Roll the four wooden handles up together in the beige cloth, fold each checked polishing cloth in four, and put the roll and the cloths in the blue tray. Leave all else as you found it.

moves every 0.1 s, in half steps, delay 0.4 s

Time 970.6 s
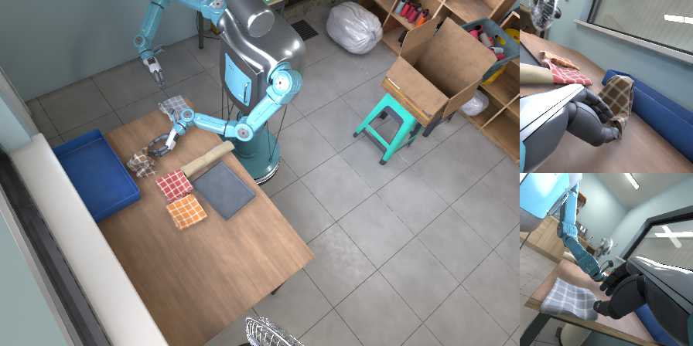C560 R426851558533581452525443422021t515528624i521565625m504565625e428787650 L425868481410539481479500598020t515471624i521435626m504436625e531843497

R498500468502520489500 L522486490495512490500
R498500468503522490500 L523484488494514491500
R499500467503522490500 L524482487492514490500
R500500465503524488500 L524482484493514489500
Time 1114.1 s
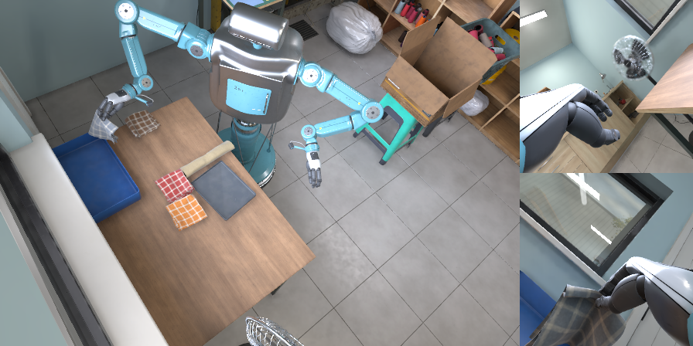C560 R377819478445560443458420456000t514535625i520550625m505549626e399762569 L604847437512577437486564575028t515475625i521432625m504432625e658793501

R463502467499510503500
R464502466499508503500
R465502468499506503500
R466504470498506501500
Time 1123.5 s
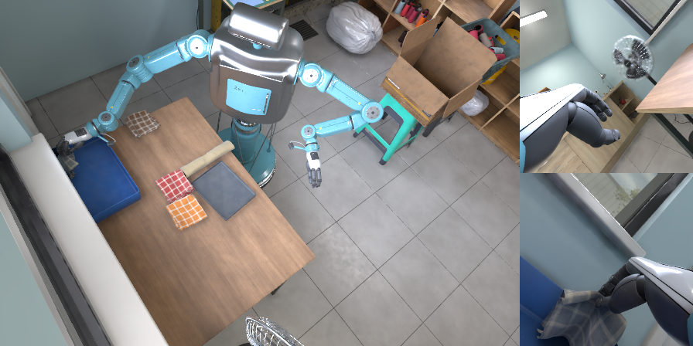C560 R343843451443570457444428459000t514534625i520549625m505550626e407813551 L604847437512577437486564575028t515475625i521432625m504432625e658793501

R530514523510500488500
R530516523512500485500
R527516522515500482500
R526518520515500482500
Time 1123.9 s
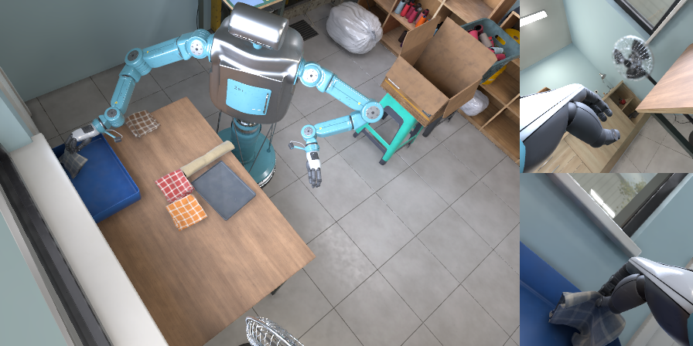C560 R350845456447575460440434455000t514534625i520549625m505550626e404809557 L604847437512577437486564575028t515475625i521432625m504432625e658793501

R523520517513500483500
R518520515513500483500
R515518512513500483500
R512518509513500483500
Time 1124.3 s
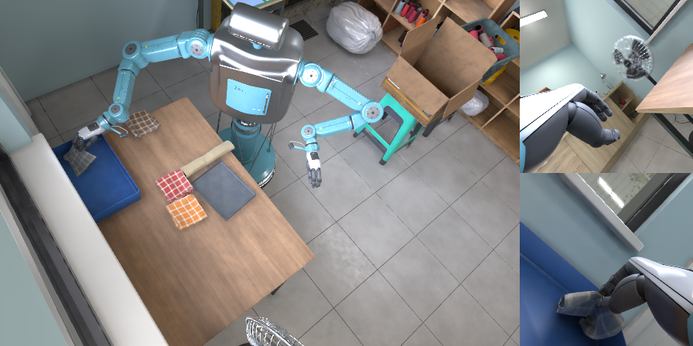C560 R357849461456584468433446450000t514534625i520549625m505550626e402803560 L604847437512577437486564575028t515475625i521432625m504432625e658793501

R511520507513500483500
R508518506512500485500
R506518506510500486500
hold
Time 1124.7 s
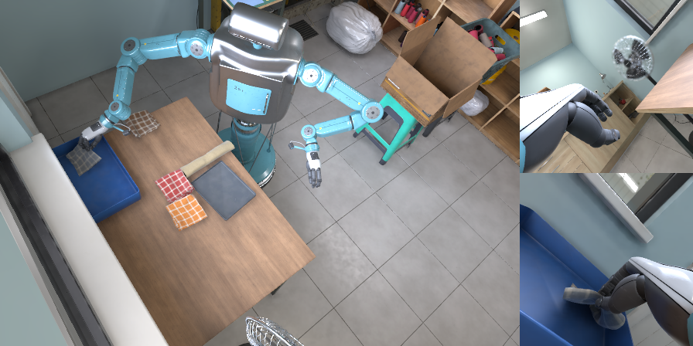C560 R361854465467591476427460445000t514534625i520549625m505550626e401801560 L604847437512577437486564575028t515475625i521432625m504432625e658793501

R501504502503500497500
hold
hold
hold
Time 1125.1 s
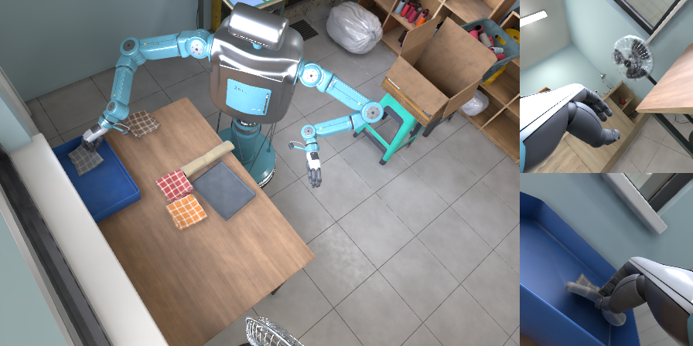C560 R363858466478596483423472443000t514534625i520549625m505549626e401801559 L604847437512577437486564575028t515475625i521432625m504432625e658793501

hold
R500506500501500497500
R500510500502500495500
R499512498502500495500
R499510498502500495500
R500510500504500494500
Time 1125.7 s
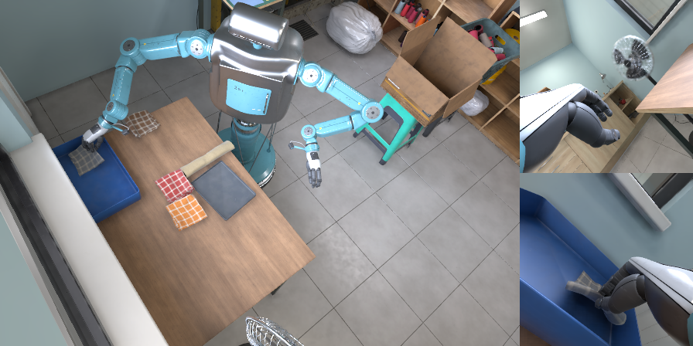C560 R363858466478596484423473442000t514534625i520549625m505549626e401801559 L604847437512577437486564575028t515475625i521432625m504432625e658793501

R500510500504500494500
R497512499502500495500
R497512499503500497500
R500512500505500496500
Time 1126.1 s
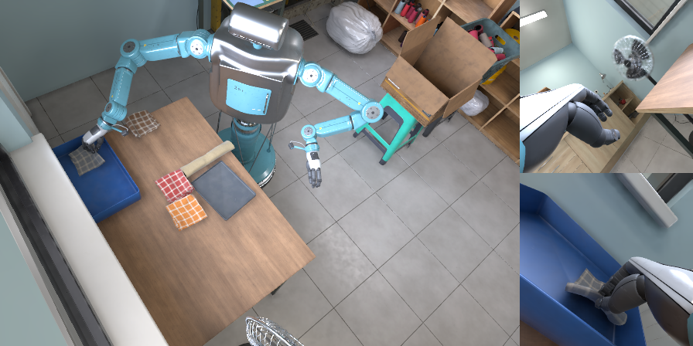C560 R363860466482597486422478442000t514534625i520549625m505549626e401802558 L604847437512577437486564575028t515475625i521432625m504432625e658793501

R500512500504500494500
R499510498502500495500
R497510499503500497500
R499512498503500497500
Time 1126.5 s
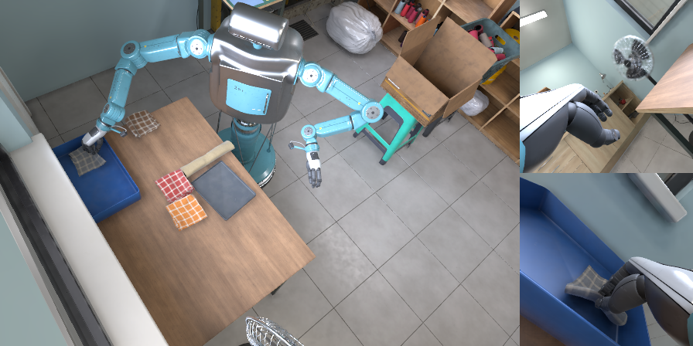C560 R363863466486598489421482441000t514534625i520549625m505549626e402803556 L604847437512577437486564575028t515475625i521432625m504432625e658793501

R499510498503500497500
hold
hold
hold
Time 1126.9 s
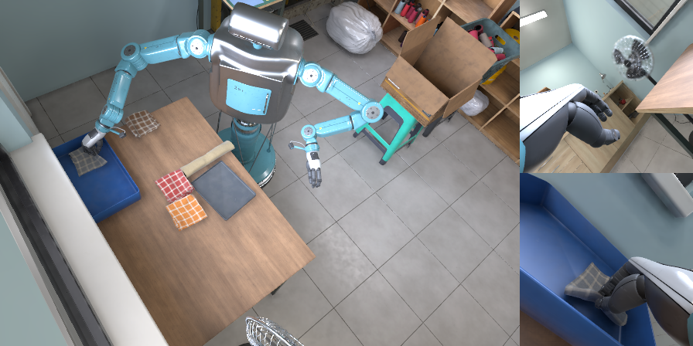C560 R363865466489599492421486441000t514534625i520549625m505549626e402805555 L604847437512577437486564575028t515475625i521432625m504432625e658793501

R498500501499500498500t504524491i500487494m500493496
R497500499501500497500t503513495i501500499m500502498
R497498499502500495500t501499498i500512500m500513500
R497498499504500494500t501492499i500516500m500513500
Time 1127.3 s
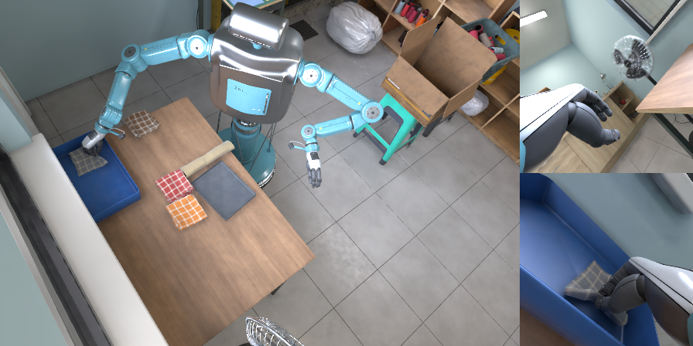C560 R363866466490599493421488441000t514534625i520549625m505549626e402805554 L604847437512577437486564575028t515475625i521432625m504432625e658793501

Rt500489500i499516500m500514500
R500500500503500497500t500493501i500509500m500507500
Ri499502500
hold
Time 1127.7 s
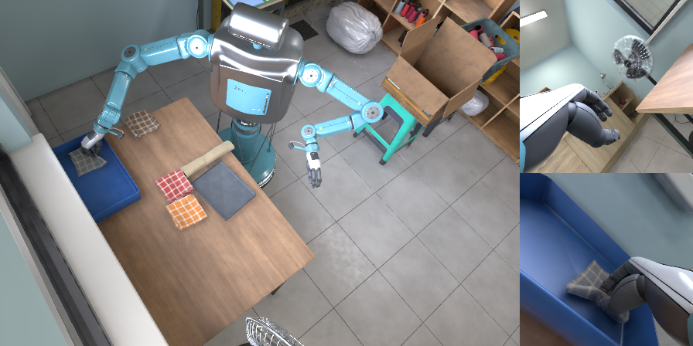C560 R362866466493600494420491440010t515534624i521558625m504560625e402805553 L604847437512577437486564575028t515475625i521432625m504432625e658793501

Ri500499500
hold
R499498498
R500490500
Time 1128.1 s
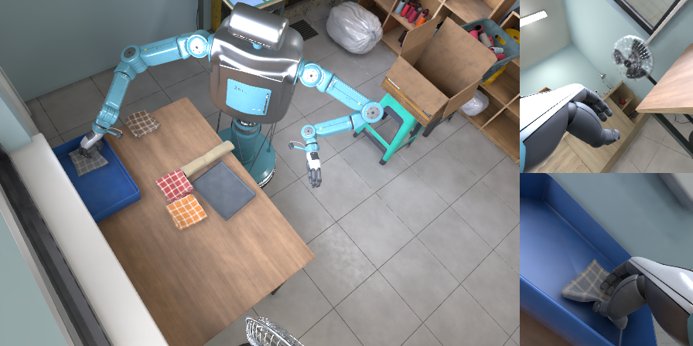C560 R362866466495600496420493440024t515527625i521566625m504567625e402805553 L604847437512577437486564575028t515475625i521432625m504432625e658793501

R500480500501498497500
R501474502
R503470501502500499500
R505466502
R506462504500500500500
R506460506498498501500
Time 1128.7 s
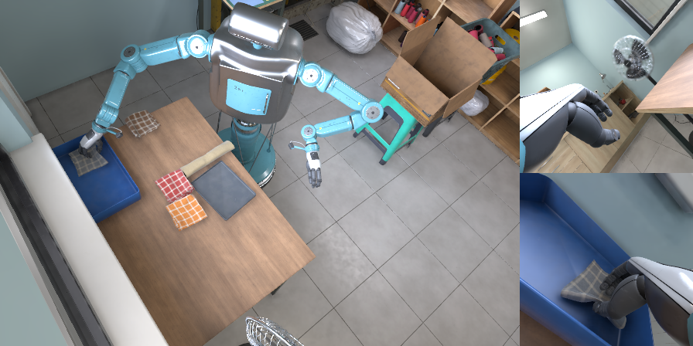C560 R363863466496600496421494440024t515527625i521566625m504567625e402803553 L604847437512577437486564575028t515475625i521432625m504432625e658793501

R507460508495494504500
R506460511494492506500
R508462510494492508500
R508466510494492506500
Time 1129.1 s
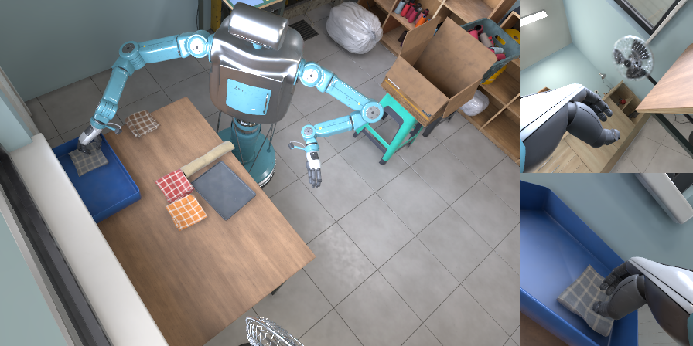C560 R364856467495600496421494440024t515527625i521566625m504567625e400799555 L604847437512577437486564575028t515475625i521432625m504432625e658793501

R508472510496492506500
R506474511496494506500
R505478509495496504500
R504488505
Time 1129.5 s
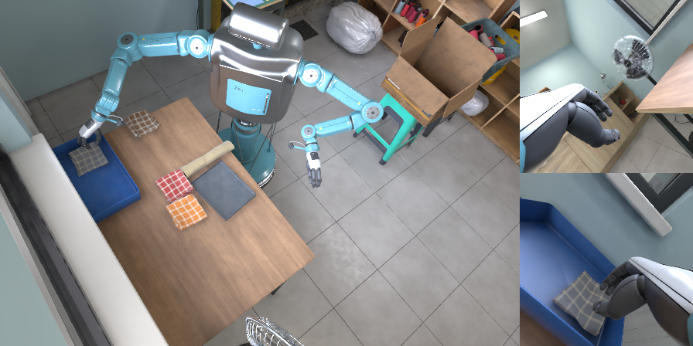C560 R365847468491599492425487436024t515527625i521566625m504567625e398791561 L604847437512577437486564575028t515475625i521432625m504432625e658793501

R503498501500498500500
R500500500
hold
hold
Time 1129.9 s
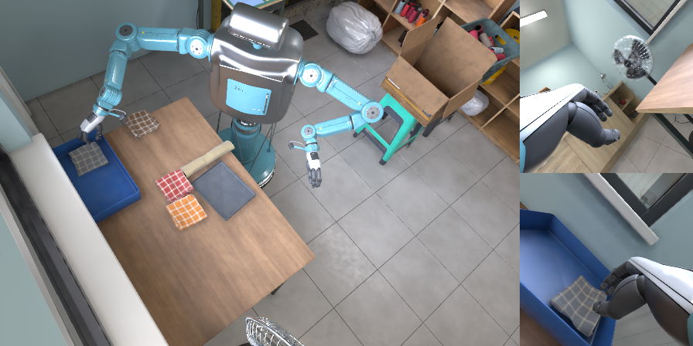C560 R366842470487598488428482433024t515527625i521566625m504567625e398784564 L604847437512577437486564575028t515475625i521432625m504432625e658793501

hold
R505498507496494501500t500496500i500504500m500504500
R512494515492486503500
R516494520492484501500
R514496522492484501500
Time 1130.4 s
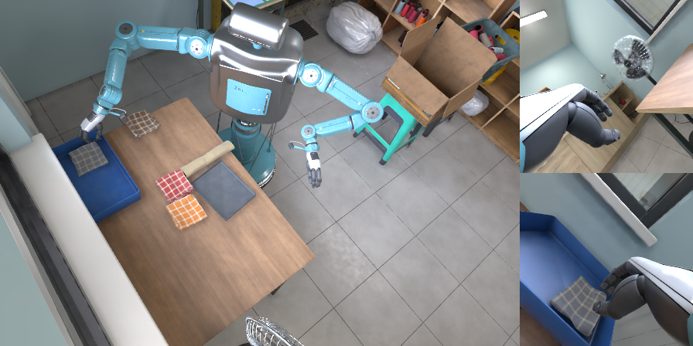C560 R366842470487598488428483433024t515527625i521566625m504567625e398784564 L604847437512577437486564575028t515475625i521432625m504432625e658793501

R513496525490482501500
R514496527490480501500
R515498531490480501500
R517500534490478501500
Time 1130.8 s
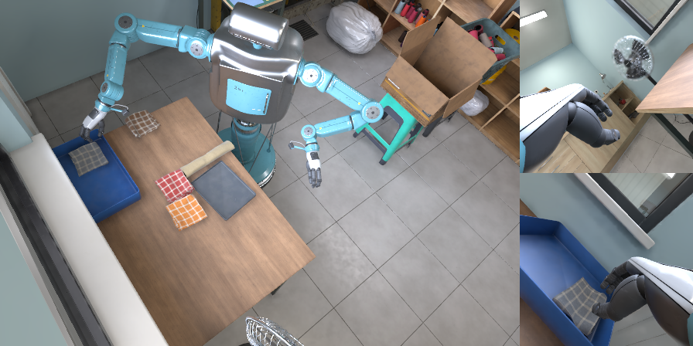C560 R369841473487598482435478427032t515523625i521570625m504570625e398771568 L604847437512577437486564575028t515475625i521432625m504432625e658793501

R517500541488476502500
R515504548489476504500
R512508547491480503500
R510508541492482503500
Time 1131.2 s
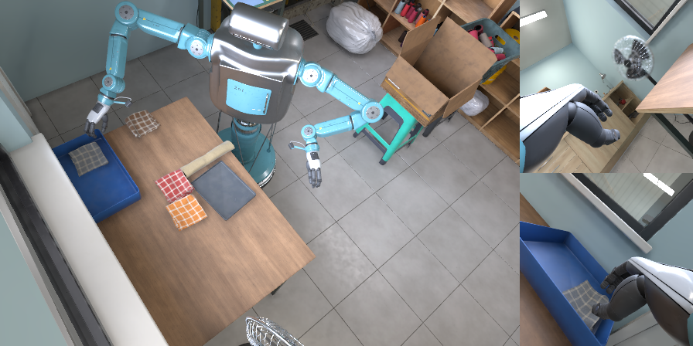C560 R372840479489596473447471421032t515523625i521570625m504571625e400762573 L604847437512577437486564575028t515475625i521432625m504432625e658793501

R508508540494484502500
R509508542494484502500
R509510543492482503500
R509510543491480503500
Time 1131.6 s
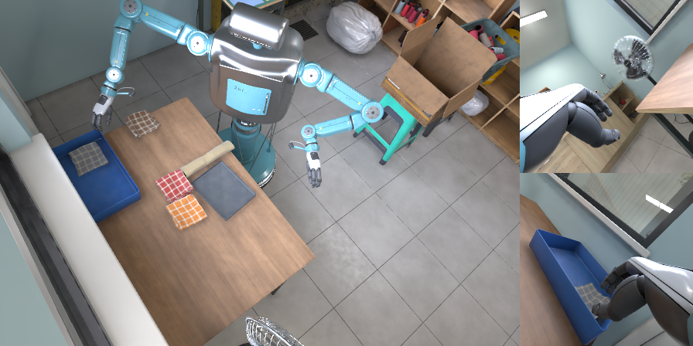C560 R375841488492593464461463416032t515523625i521570625m504571625e404767586 L604847437512577437486564575028t515475625i521432625m504432625e658793501

R511512549491478503500
R514518563489474504500e551574554
R516524573487470505500
R516528575484468504500
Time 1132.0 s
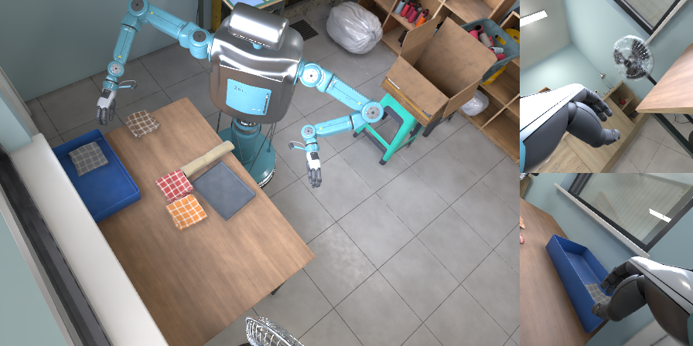C560 R377842497495591458473458413032t515523625i521570625m504571625e411780599 L604847437512577437486564575028t515475625i521432625m504432625e658793501

R516528573486468503500
R514530569486468503500
R512530564487470500500e515540495
R513530559487470500500e506534487
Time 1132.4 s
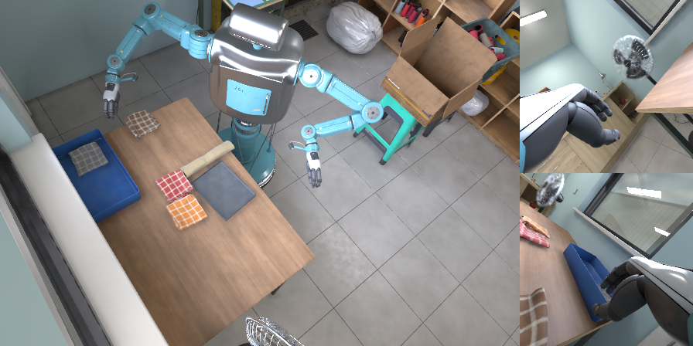C560 R381847510501586450492450414032t515523625i521570625m504571625e422795609 L604847437512577437486564575028t515475625i521432625m504432625e658793501

R512530551489472500500e493524481
R510530539489474500500e489526474
R508528527491474499500e489530468
R509526520493476498500
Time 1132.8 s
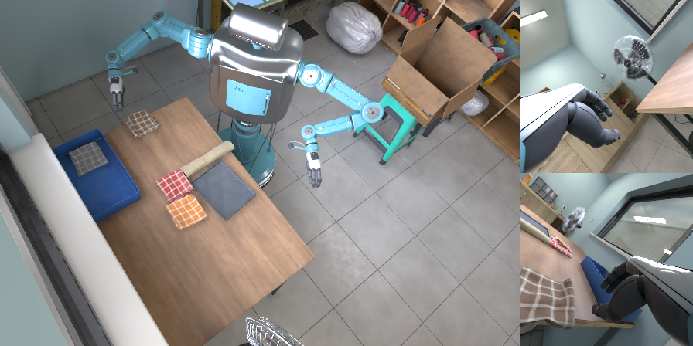C560 R384853524512581442512441420032t515523625i521570625m504571625e426805609 L604847437512577437486564575028t515475625i521432625m504432625e658793501

R510524516492478496500
R508522512492480494500
R505520509492480496500e479524454
R505520507492482496500e483526453
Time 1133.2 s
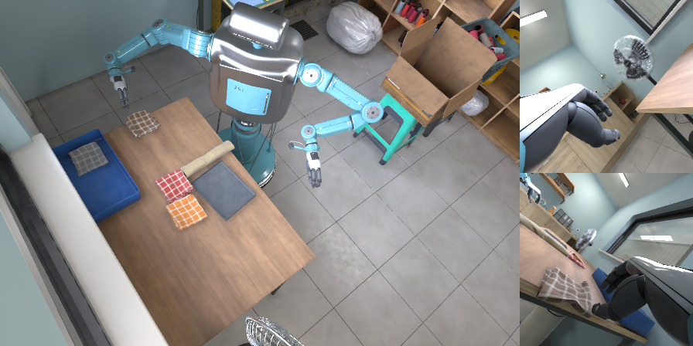C560 R388859532524575439527434429032t515523625i521570625m504571625e424811602 L604847437512577437486564575028t515475625i521432625m504432625e658793501

R502520506493482498500e486526448
R501518504495484498500e485530441
R503514501496486495500e489524446
Re494512470
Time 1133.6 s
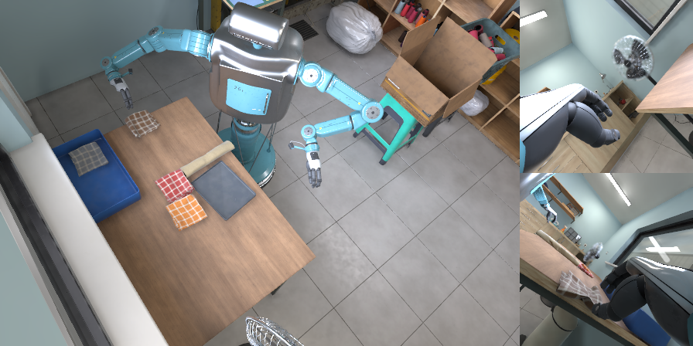C560 R390864535537570438535428440032t515523625i521570625m504571625e420816593 L604847437512577437486564575028t515475625i521432625m504432625e658793501

R500502500500498500500
hold
hold
R504502494t500497500i500503500m500503500
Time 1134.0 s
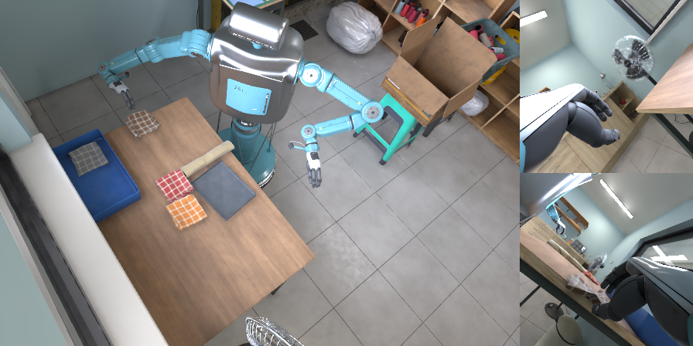C560 R391867535544566440539425446032t515523625i521570625m504571625e417821583 L604847437512577437486564575028t515475625i521432625m504432625e658793500

R509504490
R514506486
R515508484
R516510479
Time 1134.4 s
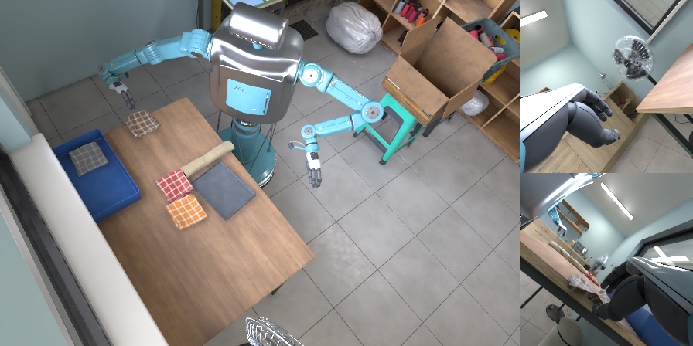C560 R391867535544567440539426446032t515523625i521570625m504571625e418821583 L604847437512577437486564575028t515475625i521432625m504432625e658793501

R518512479
R517510481
R515508482
R514504485
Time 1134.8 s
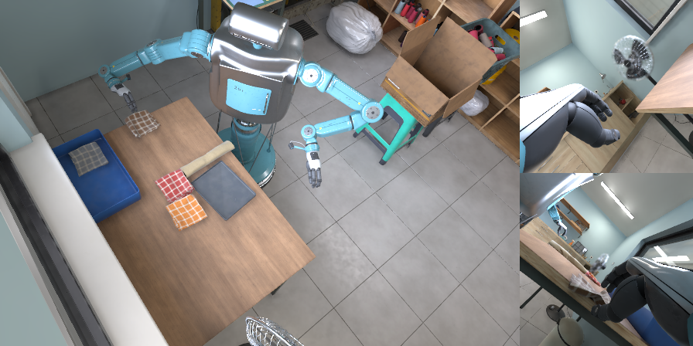C560 R394869532544567440539426446038t515520625i521573625m504573625e420823585 L604847437512577437486564575028t515475625i521432625m504432625e658793501

R510502488
R506502494
hold
R499500498
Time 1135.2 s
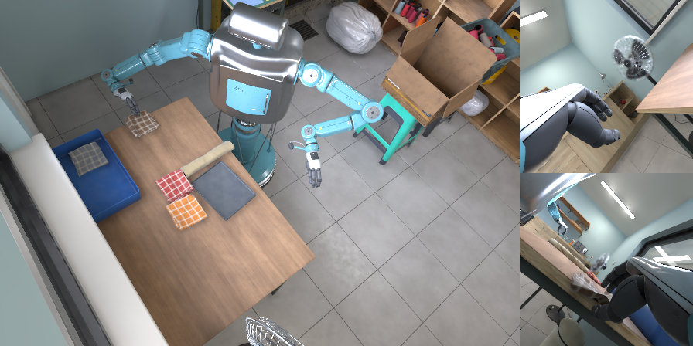C560 R397871528544567440539426446038t515520625i521573625m504573625e422824586 L604847437512577437486564575028t515475625i521432625m504432625e658793501

hold
Rt500505500i500498500m500497500
Rt500507500i500495500m500495500
Rm500495500
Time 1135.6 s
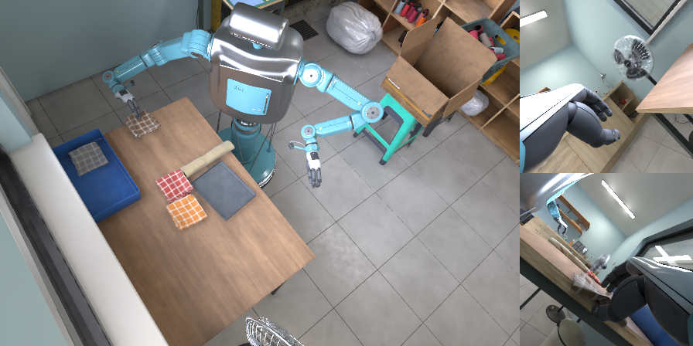C560 R398871526544567440539426446038t515520625i521573625m504573625e423825586 L604847437512577437486564575028t515475625i521432625m504432625e658793501

Rt500506500i500495500m500495500
Rt500505500i500495500m500495500
Rt500505500i500495500m500495500
Rt500505500i500495500m500495500
Rt500505500i500495500m500495500
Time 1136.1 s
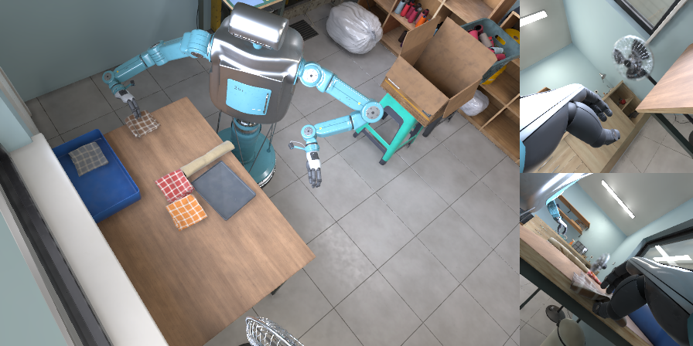C560 R398871526544567440539426446027t515527625i521569625m504569625e423825586 L604847437512577437486564575028t515475625i521432625m504432625e658793501

Rt500505500i500495500m500495500
R502500499t500505500i500495500m500495500
Rt500505500i500495500m500495500
Rt500505500i500495500m500495500
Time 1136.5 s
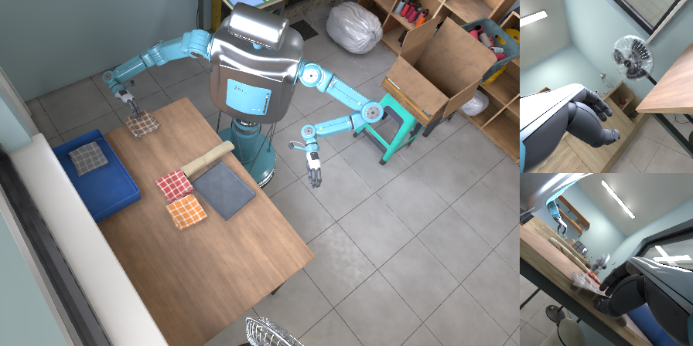C560 R398871526544567440539426446013t515534625i521562625m504561625e423825586 L604847437512577437486564575028t515475625i521432625m504432625e658793501

Rt500506500i500495500m500495500
Rt500507500i500494500m500494500
Rt500508499i500493499m500493499
Rt500503499i500492498m500492499
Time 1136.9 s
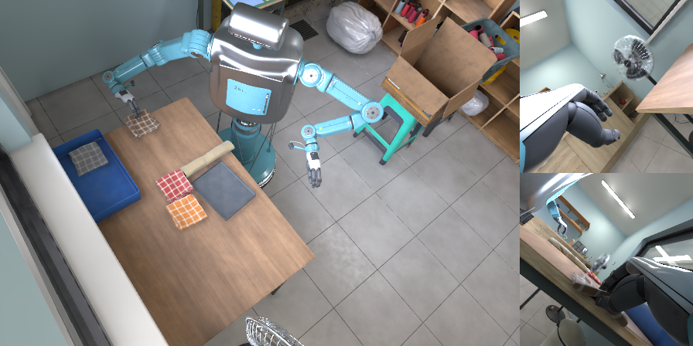C560 R399871526544567440539426446003t515538625i521556626m504556626e423825586 L604847437512577437486564575028t515475625i521432625m504432625e658793501

Rt501515496i499489497m500492497
R500500500t501524492i498485494m501490495
Rt502532488i497482492m501488493
R500500500
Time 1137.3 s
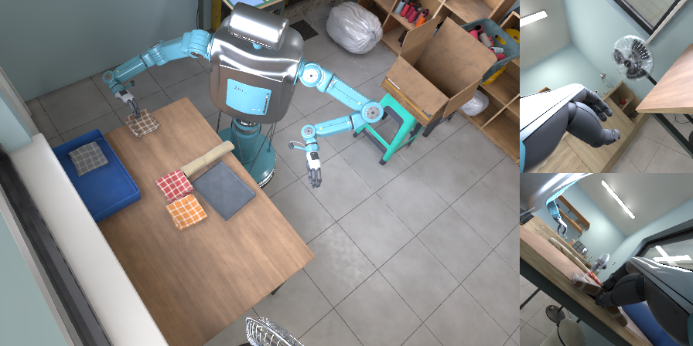C560 R399871526544567440539426446000t515539627i522554627m504554628e423825586 L604847437512577437486564575028t515475625i521432625m504432625e658793501

R500498500m501489494
R501498497
R501498497
R501498497
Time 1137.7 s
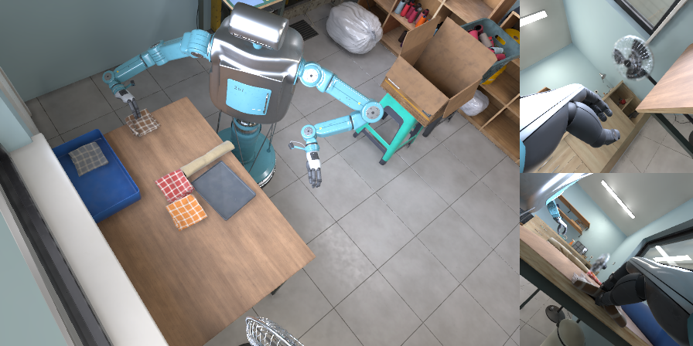C560 R399871526544567440539426446000t516539626i523552626m503551627e423825586 L604847437512577437486564575028t515475625i521432625m504432625e658793501

hold
R502498499
R502498499
hold
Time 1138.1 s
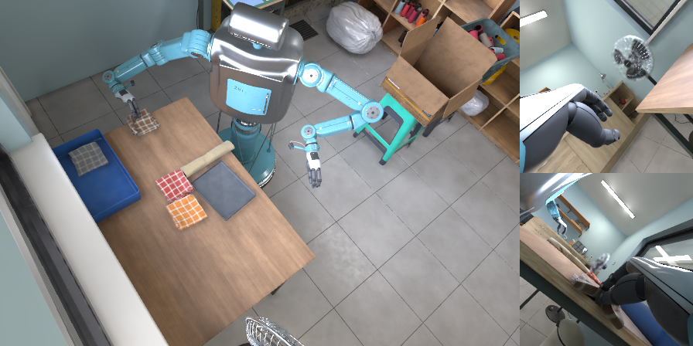C560 R399870526544567440539426446000t516540626i523552626m503549626e423825587 L604847437512577437486564575028t515475625i521432625m504432625e658793501

hold
hold
hold
hold
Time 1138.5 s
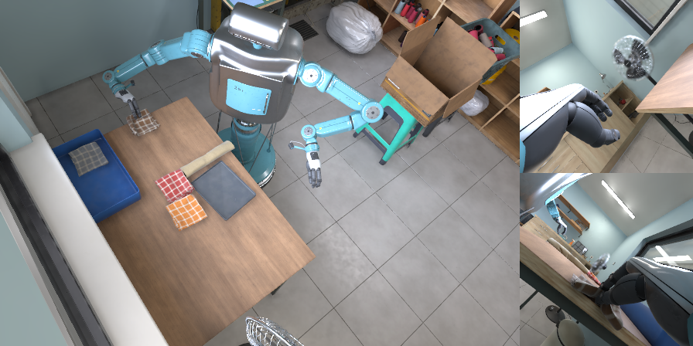C560 R399870526544567440539426446000t516540626i523552626m503549626e423825587 L604847437512577437486564575028t515475625i521432625m504432625e658793501

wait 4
R502484495501500502500
R506466492503502501500
R507460491503502501500
R508460493
R506458492503502501500
R506454492503504503500e513486529
R504452492504506505500e513486529
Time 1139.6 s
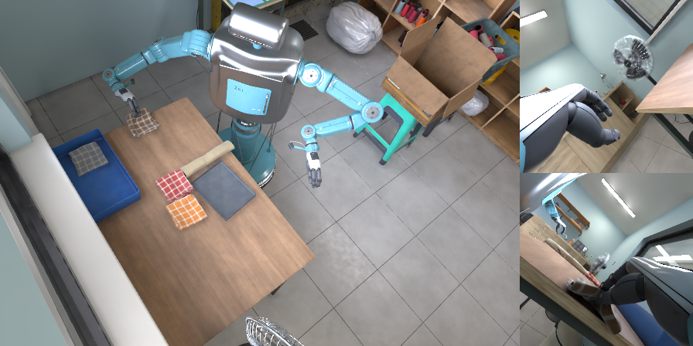C560 R400864525542568440539427444000t516540626i523552626m503549626e424822592 L604847437512577437486564575028t515475625i521432625m504432625e658793501

R502450493506506504500e508480529
R502448493508506504500e503476527
R499446492508506504500e502476523
R499446490506508504500
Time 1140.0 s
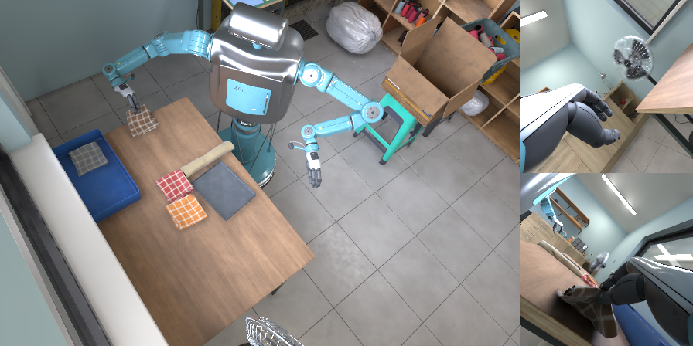C560 R401855523539571441540429441000t516540626i523552626m503549626e426819598 L604847437512577437486564575028t515475625i521432625m504432625e658793501

R500448487506508504500
R500450483506514504500e500468523
R498450477505520502500e503464527
R496452470503524501500e504468522
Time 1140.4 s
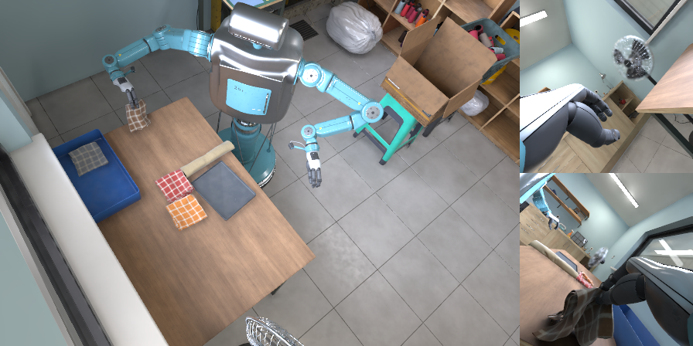C560 R401844521534575444539434435000t516540626i523552626m503549626e427814604 L604847437512577437486564575028t515475625i521432625m504432625e658793501

R495456463503524501500e504478516
R493460462503526501500
R489464464503528501500
R485466463503528501500
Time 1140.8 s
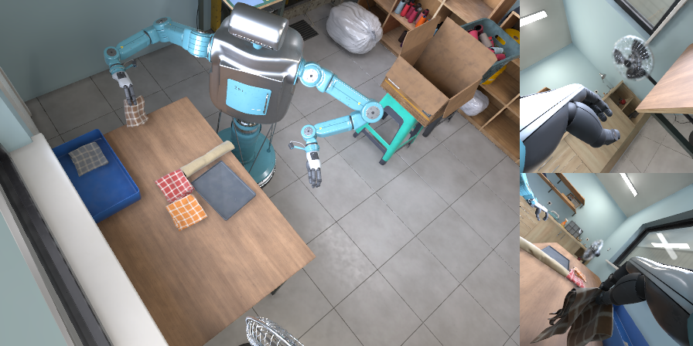C560 R400833516525579443531438428000t516540626i523552626m503549626e427806609 L604847437512577437485564575028t515475625i521432625m504432625e658793501

R482470462504528501500
R478474461504528501500
R477476459503530501500
R475482460503530501500e476454492
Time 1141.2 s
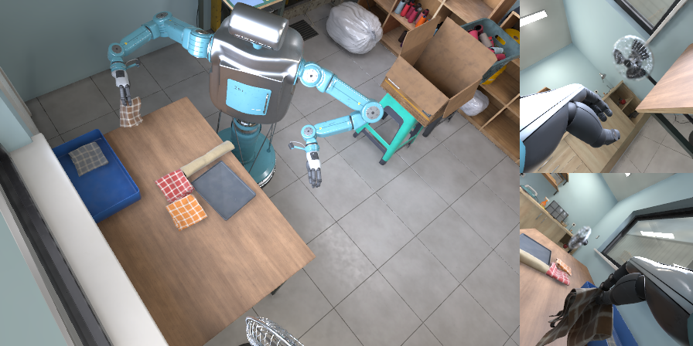C560 R397825508513580442517440421000t516540626i523552626m503549626e427801611 L604847437512577437486564575028t515475625i521432625m504432625e658793500

R475488460503530501500e472444487
R475492460501528502500
R476494464501526502500
R478494468498524501500
